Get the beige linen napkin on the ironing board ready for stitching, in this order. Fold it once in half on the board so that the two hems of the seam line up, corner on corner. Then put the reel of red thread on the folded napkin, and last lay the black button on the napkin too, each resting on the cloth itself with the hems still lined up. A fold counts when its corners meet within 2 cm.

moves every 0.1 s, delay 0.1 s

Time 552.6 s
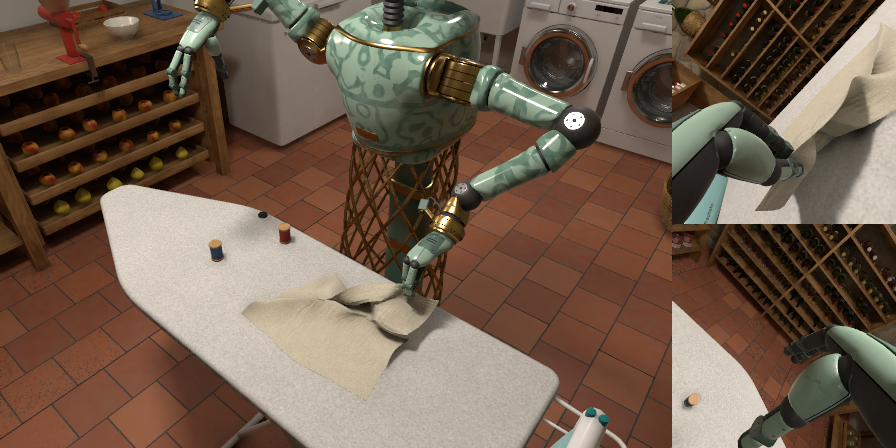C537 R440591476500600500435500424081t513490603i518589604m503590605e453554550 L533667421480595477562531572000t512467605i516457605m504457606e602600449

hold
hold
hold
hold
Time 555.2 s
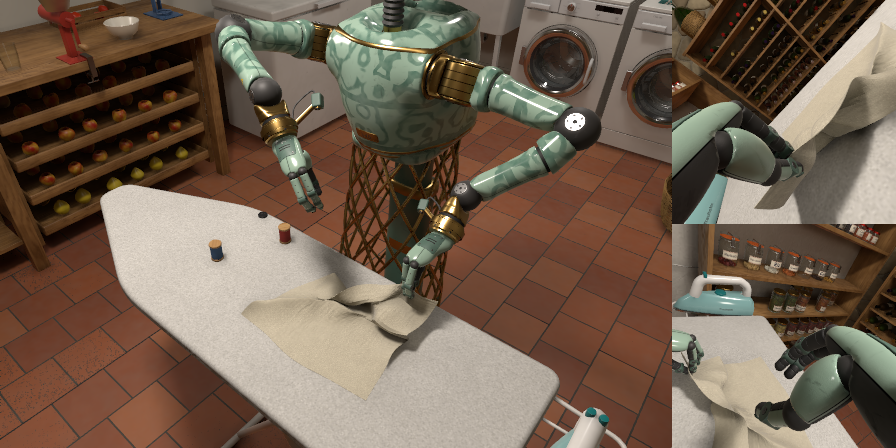C537 R493629436545589490497490401037t512514604i518564605m503565605e451581514 L533667421480595477562531572000t512467605i516457605m504457606e602600449

R513528493496505503500e512517485
R512529496496506504500
R510533498497507505500
R507535500499507507500
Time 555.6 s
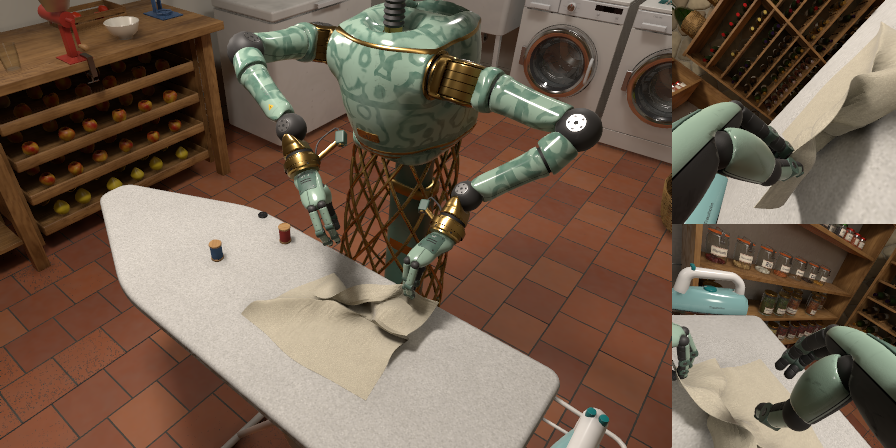C537 R500643431541589480490483402038t512514604i518565605m503565605e456589507 L533667421480595477562531572000t512467605i516457605m504457606e602601450

R506531502500506507500
R505526504501504506500
R504521505501503505500
R502516505501503504500
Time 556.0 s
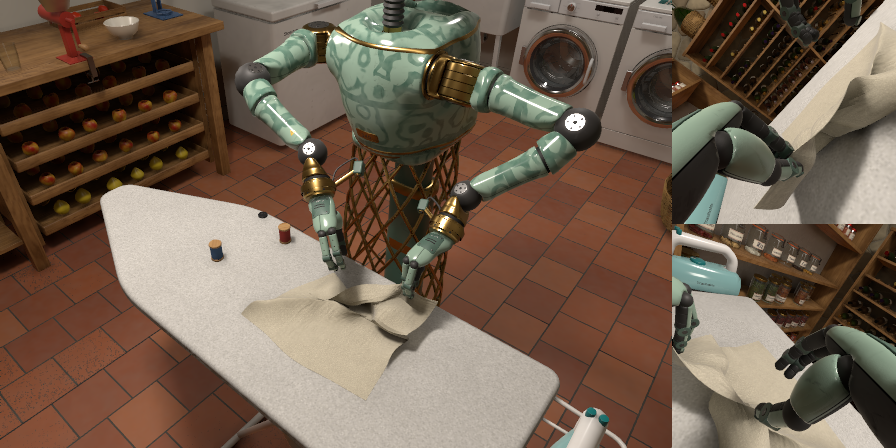C537 R503657430531592477483482403038t512514604i518565605m503565605e459601504 L533667421480595477562531572000t512467605i516457605m504457606e602601450

R500508504
R499502503
hold
hold
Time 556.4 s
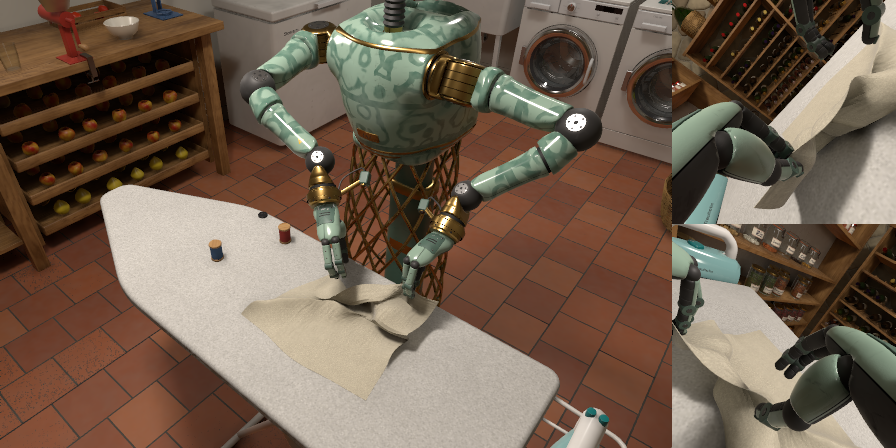C537 R503661431527594478481482403038t512514604i518565605m503565605e461604503 L533667421480595477562531572000t512467605i516457605m504457606e602600450

hold
hold
R500499503
R500499504
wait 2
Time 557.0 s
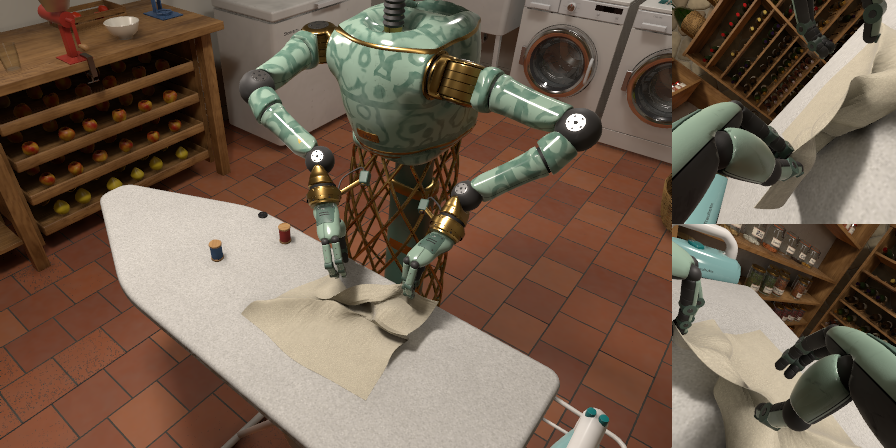C537 R503661431527594478481482403038t512514604i518565605m503565605e461604504 L533667421480595477562531572000t512467605i516457605m504457606e602601450

R501501501t500501500i500499500
R502507497t500502500
R503514493t501503500i500498500
R505517492t500501500i500499500
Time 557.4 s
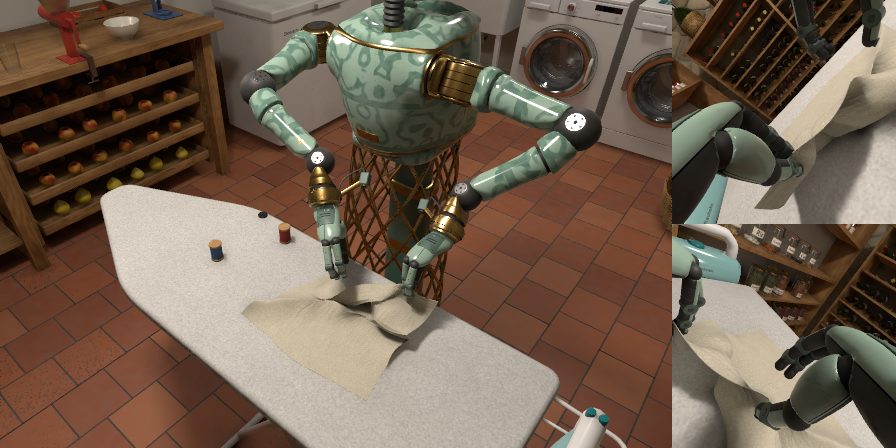C537 R503662431527594478481482403037t512515604i518564605m503565605e462605503 L533667421480595477562531572000t512467605i516457605m504457606e602601450

R505518493t500502500i500498500m500499500
R505518495m500497500
R505517497t500502500m500499500
R504515499t500502500i500499500
